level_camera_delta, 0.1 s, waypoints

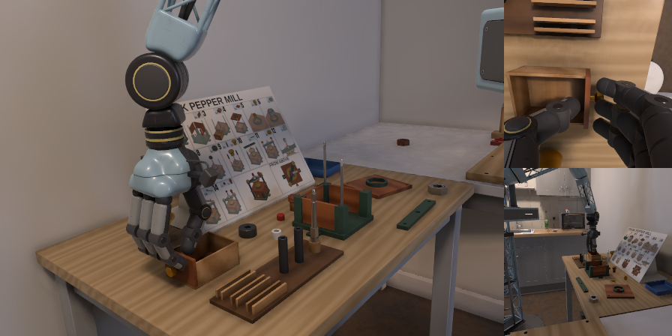R -145 325 673, 0 100 0, -67 0 -75, 18, tips 0 -22 176, 30 19 178, 0 19 178, -30 19 178. Base. Camera 1212, -2 28 96, 100 6 0

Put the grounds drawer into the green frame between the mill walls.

R500506500500501499490t500505500i500494500m500493500r500494500 B500500500
